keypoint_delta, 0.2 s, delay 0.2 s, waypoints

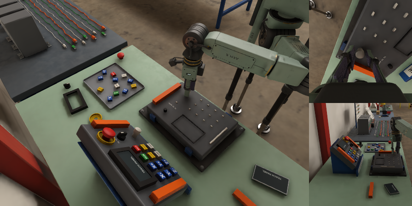R 119 628 586, -1 100 0, -34 -1 -94, 30. Base. Camera 716, -3 77 63, 100 3 0

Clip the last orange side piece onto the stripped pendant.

R502474497501500505497500497 B500500500
